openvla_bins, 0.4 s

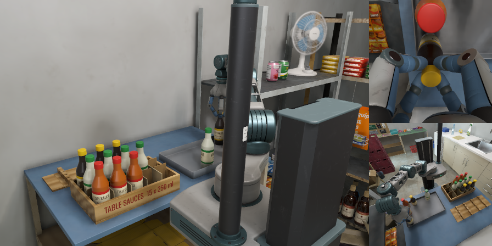R 182 -47 1540, -2 95 32, -100 -5 8, 19, tips 0 -19 155, 20 0 155, 0 19 156, -19 0 155. Base. Camera 613, 1 -95 -32

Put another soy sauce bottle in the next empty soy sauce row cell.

127 100 117 128 128 128 7 128 128 128 128 128 128 128 129 128 128 128 128 128 128 128
